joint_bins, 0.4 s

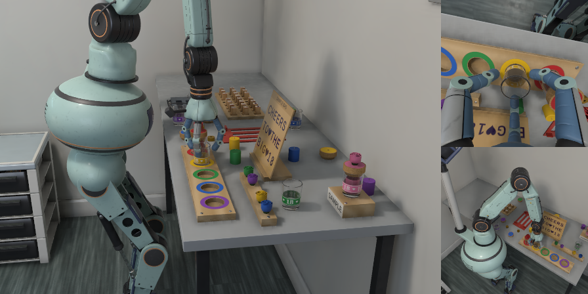R joints 50 33 132 27 12 -147, 208 -279 65, 0 0 -100, 35 94 0, 60, tips 0 -38 147, 32 19 146, -33 19 146. Torso joints 290. Base. Camera 41 -1601 594, 15 92 -37, 99 -16 1

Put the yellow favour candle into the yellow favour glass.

116 102 122 86 157 188 84 128 135 127 121 124 127 136 125 127 128 128 128 128
